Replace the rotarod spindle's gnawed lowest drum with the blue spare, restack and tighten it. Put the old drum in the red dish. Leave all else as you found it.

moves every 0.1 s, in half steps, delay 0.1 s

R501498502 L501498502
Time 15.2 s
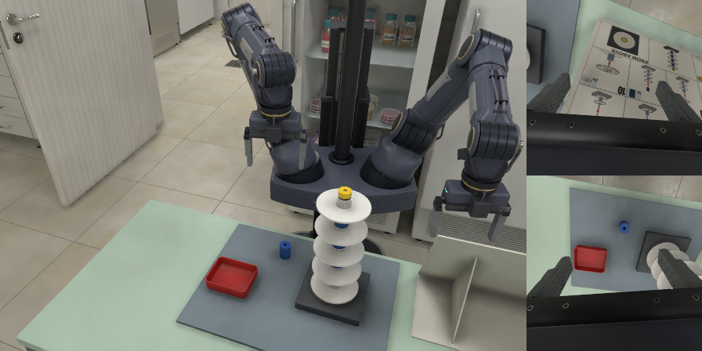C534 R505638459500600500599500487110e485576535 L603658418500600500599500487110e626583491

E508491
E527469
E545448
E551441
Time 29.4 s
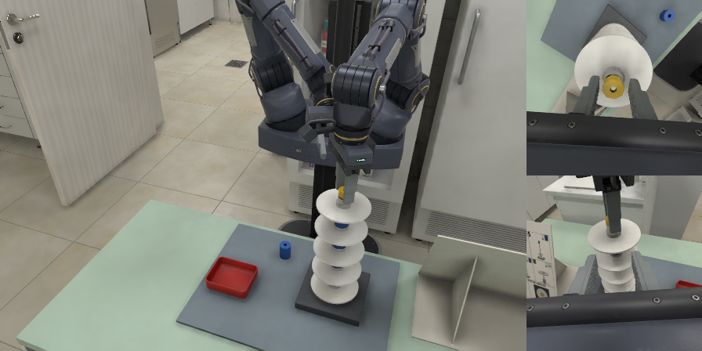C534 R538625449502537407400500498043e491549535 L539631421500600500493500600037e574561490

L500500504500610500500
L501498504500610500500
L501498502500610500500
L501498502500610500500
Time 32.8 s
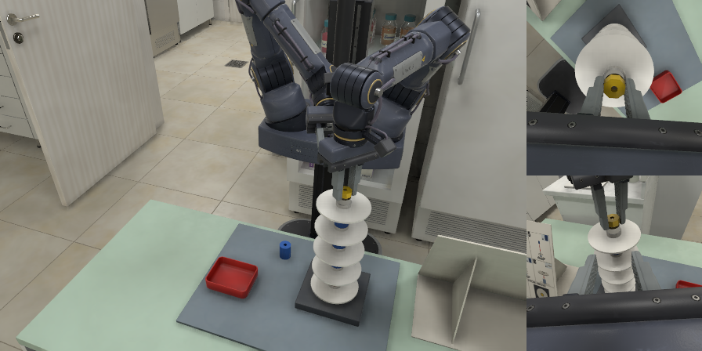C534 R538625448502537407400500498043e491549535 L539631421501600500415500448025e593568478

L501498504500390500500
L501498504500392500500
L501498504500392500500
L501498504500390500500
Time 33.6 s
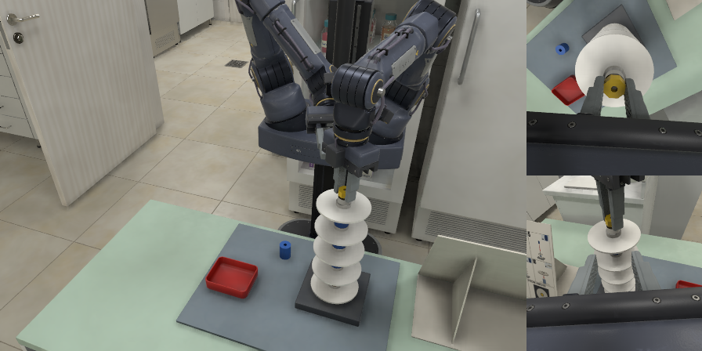C534 R538625448502537407400500498043e491549535 L539631421500600501558500418025e587564482

L500498506500390500500
L500498506500392500500
L500498506500390500500
L500498506500390500500
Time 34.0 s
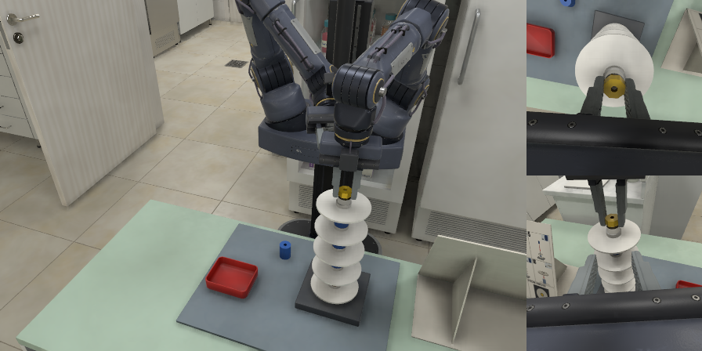C534 R538625448502537407400500498043e491549535 L539631420500600500599500487025e583562485

L500498506500390500500
L500498506500390500500
L498498505500392500500
L498498505500390500500
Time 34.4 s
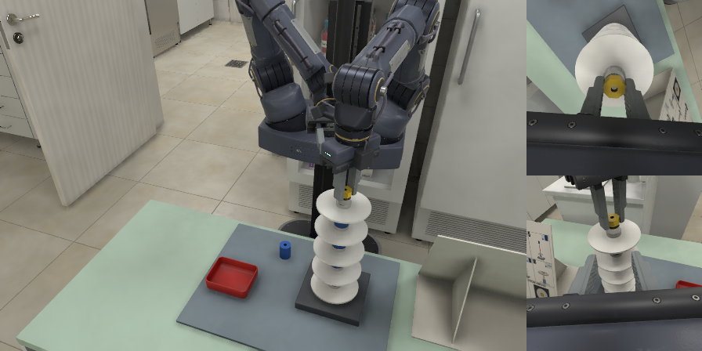C534 R538625448502537407400500498043e491549535 L539631420500600500577500563025e580561487

L498498505500390500500
L498498505500392500500
L498498505500390500500
L498498505500392500500
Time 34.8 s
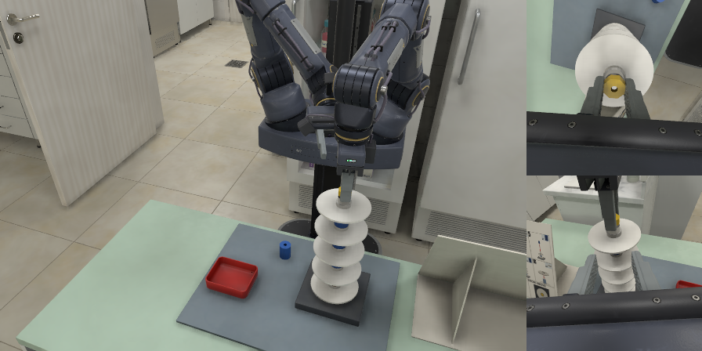C534 R538625448502537407400500498043e491549535 L539631421500600500506500600025e575561490

L500498504500396500500e484502504
L499498503500418500500
L499498503500444500512
L499498503500472500500
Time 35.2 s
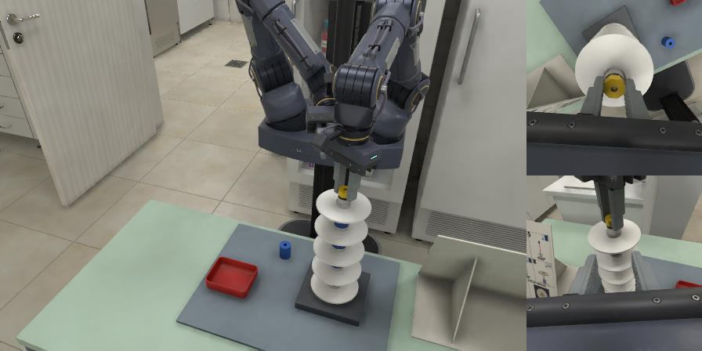C534 R538625448502537407400500498043e491549535 L539631421500600500437500578025e572561492

L499498503500490500500
hold
hold
hold
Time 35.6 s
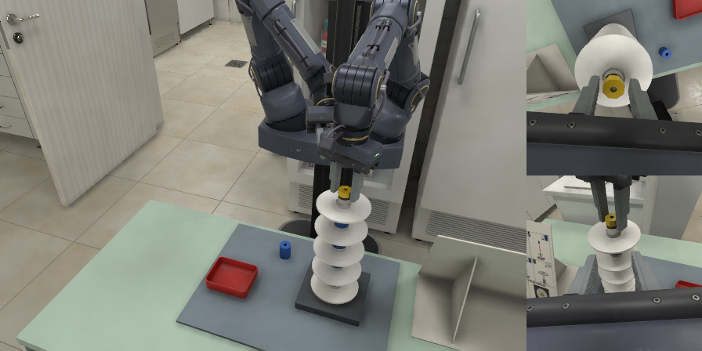C534 R538625449502537407400500498043e491549535 L539631421500600500428500569037e571561492

hold
L501498502500546500500
L501498502500592500500
L501498502500608500500
L501500502500608500500
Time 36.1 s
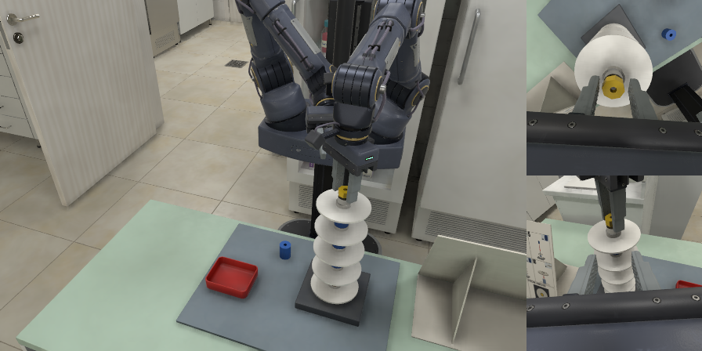C534 R538625449502537407400500498043e491549535 L539631421500600500463500593037e573561491

L501500504500612500500
L501498504500610500500
L501498502500610500500
L501498502500610500500
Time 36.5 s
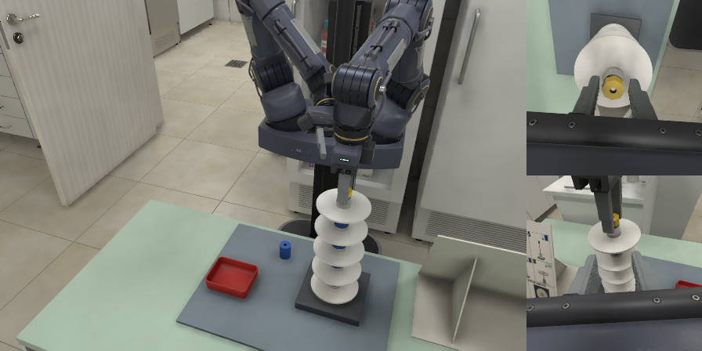C534 R538625449502537407400500498043e491549535 L539631421500600500543500590037e577561489

L501498502500610500500
L501498502501610502500
L501500502500608500500
L501500502500610500500
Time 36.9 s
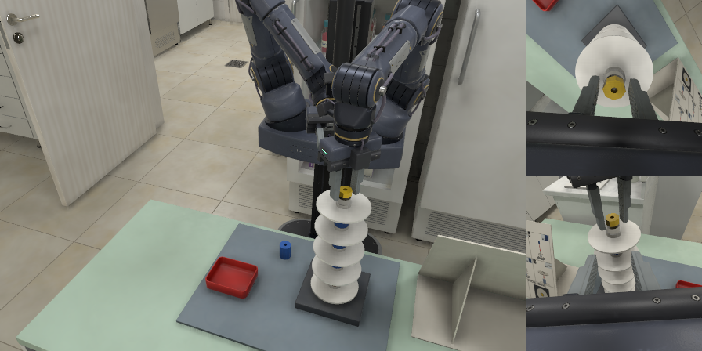C534 R538625449502537407400500498043e491549535 L539631421499600500595500530037e581562486

L500498504500610500500
L501498504500610500500
L501500504500608500500
L501500502500606500500
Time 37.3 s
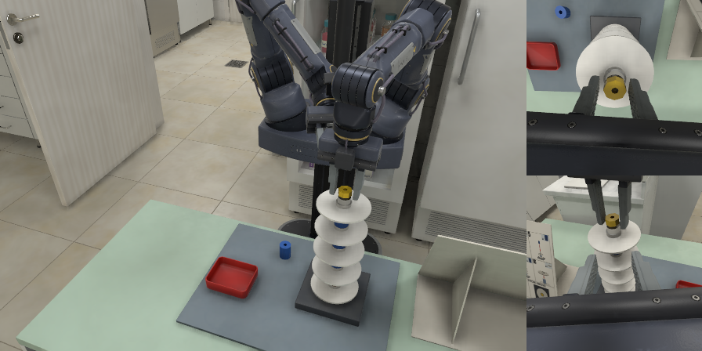C534 R538625449502537407400500498043e491549535 L539631421500600500587500451037e585563484

L499498503500610500500
L501498502500610500500
L501500502500612500500
L501500502500610500500
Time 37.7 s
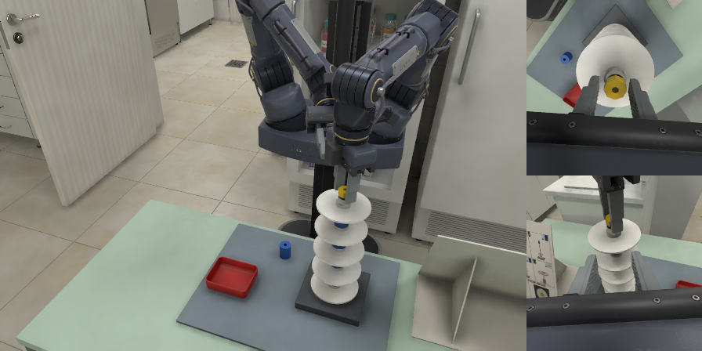C534 R538625449502537407400500498043e491549535 L539631421500600501525500403037e588564482

L499498503500612500500
L499498503500608500500
L501500502500608500500
L501500502500610500500
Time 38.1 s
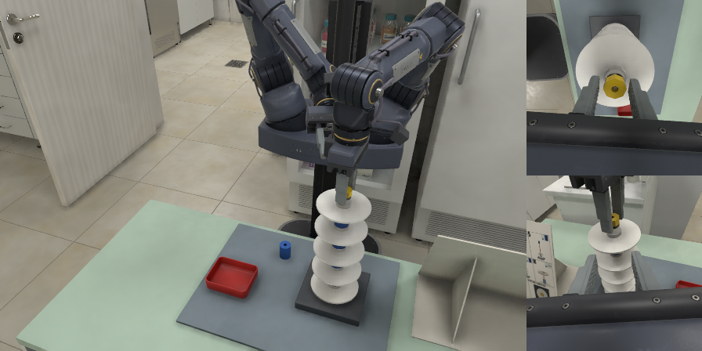C534 R538625449502537407400500498043e491549535 L539631421501600500446501416037e591566479

L501498502498610501500
L501498502498604501500
L501498502500582500500
L501498502500554500463
